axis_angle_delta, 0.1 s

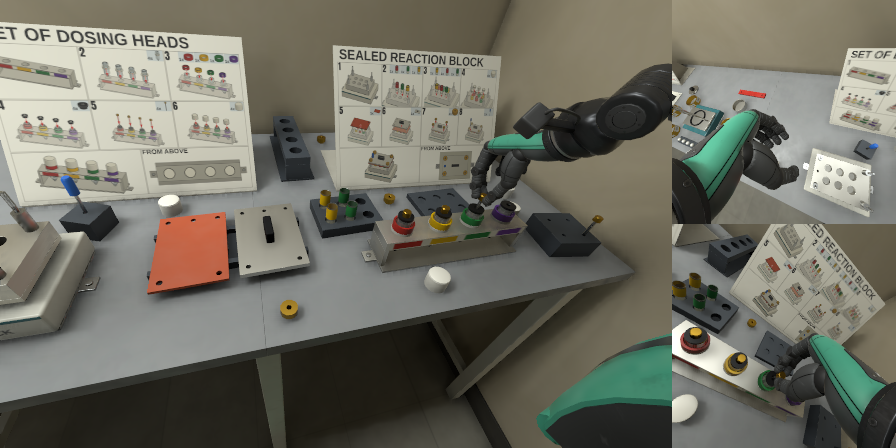R 421 -465 125, 1 -2 -100, 98 -22 1, 6, tips 14 37 125, 24 56 125, 7 59 125, -10 43 56, -22 41 51. L 616 380 337, -5 -36 -93, -84 -48 23, 44, tips 15 -17 124, 21 -76 125, 4 -76 125, -12 -76 122, -28 -78 110. Base. Head -26 30. Camera 182 -40 390, 64 -38 -67, -43 -90 10

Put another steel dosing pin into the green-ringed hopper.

right position: 0.0 0.0 -1.2; rotation: -0.53 -0.82 -0.24 0.1; gripper: 0.0; thumb: 0.1 0.9 -0.3; index: -0.1 -0.4 -0.1; middle: 0.0 -0.4 -0.2; ring: 0.0 0.0 0.0; little: 0.0 0.0 0.0
left position: 0.0 0.0 0.0; gripper: 4.4; thumb: 0.0 0.1 0.0; middle: 0.0 0.0 0.0; ring: 0.0 0.0 0.0; little: 0.0 0.0 0.0
base: 0.0 0.0 0.0
